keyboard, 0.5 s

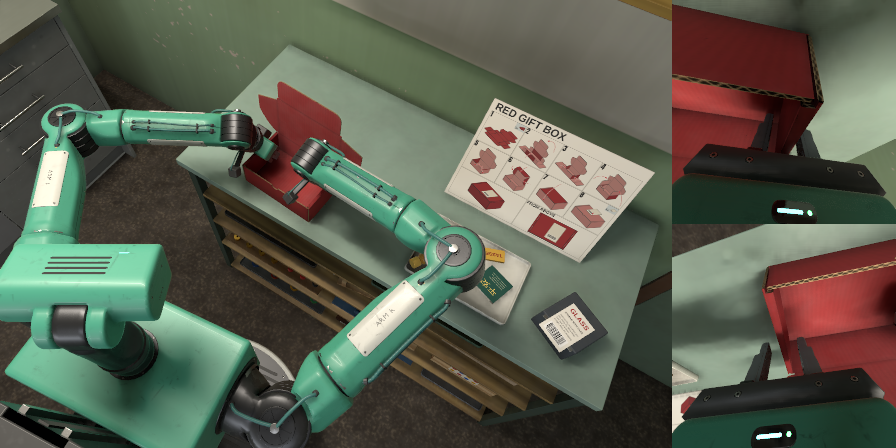R 32 996 630, 20 94 27, -81 0 59, 39. L -131 1034 766, 27 88 39, -81 -1 58, 32. Base. Camera 1060, 5 88 46, 100 -5 0

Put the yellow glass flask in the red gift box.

R> d66 r40 s46 k9 e7 j8 z18 L> a14 r57 s19 k11 j7 z8
